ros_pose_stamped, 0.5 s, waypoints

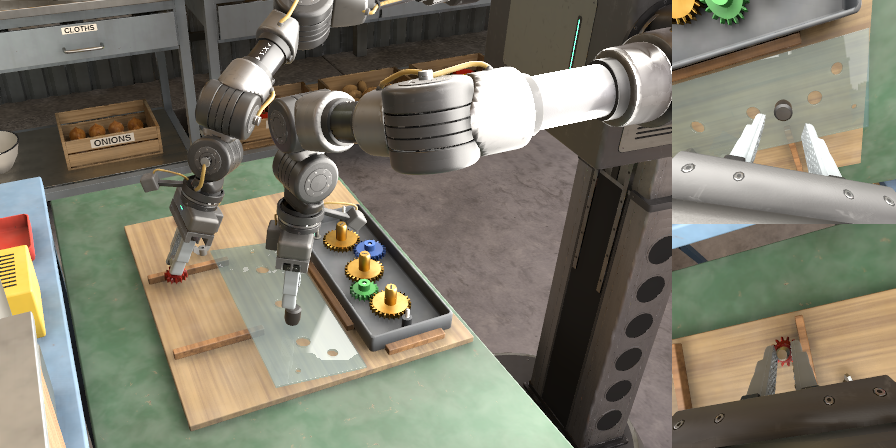R 725 -97 61, 42 4 -91, 9 -100 0, 19. L 565 67 88, 13 1 -99, 39 92 6, 46. Base. Camera 772 912 791, -26 -79 -56, -95 31 0
right_pose: {position: {x: 0.7254, y: -0.0971, z: 0.0612}, orientation: {x: -0.975, y: -0.043, z: -0.217, w: 0.010}}
right_gripper: {position: 0.0186}
left_pose: {position: {x: 0.5651, y: 0.0671, z: 0.0884}, orientation: {x: 0.199, y: 0.978, z: 0.019, w: 0.064}}
left_gripper: {position: 0.0463}
base: {forward: 0.0000, left: 0.0000, turn_left: 0.000}

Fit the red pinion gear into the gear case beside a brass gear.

right_pose: {position: {x: 0.6679, y: -0.1090, z: 0.1134}, orientation: {x: -0.975, y: -0.044, z: -0.217, w: 0.010}}
right_gripper: {position: 0.0005}
left_pose: {position: {x: 0.5648, y: 0.0672, z: 0.0886}, orientation: {x: 0.199, y: 0.978, z: 0.019, w: 0.064}}
base: {forward: -0.0001, left: 0.0000, turn_left: 0.000}
